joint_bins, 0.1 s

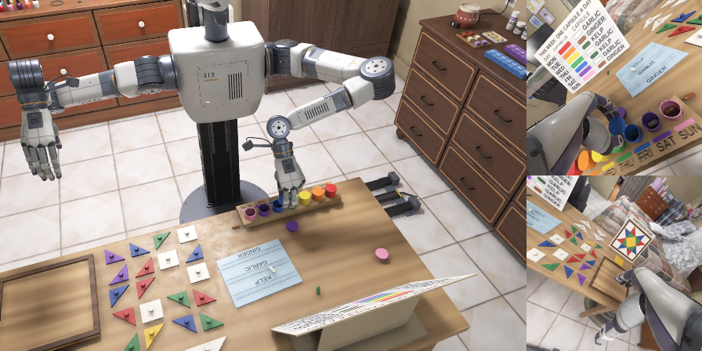R joints -40 73 83 119 89 -96 12, 354 -493 278, 0 0 -100, 100 0 0, 96, tips 15 -12 123, 21 106 124, 4 106 125, -13 107 122, -28 104 102. L joints 103 37 -114 129 -130 78 -74, 472 104 78, 1 0 -100, -100 -8 -1, 29, tips 15 -26 124, 24 -70 125, 6 -70 125, -10 -42 56, -22 -42 51. Torso joints 580. Base. Camera 1266 -197 1025, -68 20 -71, 27 96 1

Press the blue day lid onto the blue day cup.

128 128 128 128 128 128 128 255 128 128 128 128 128 128 128 128 128 128 128 128 128 128 128 126 126 128 128 127 129 131 38 128 128 128 128 128 128 128 128 128 128 128 128 128 128 128 128 128 128 128
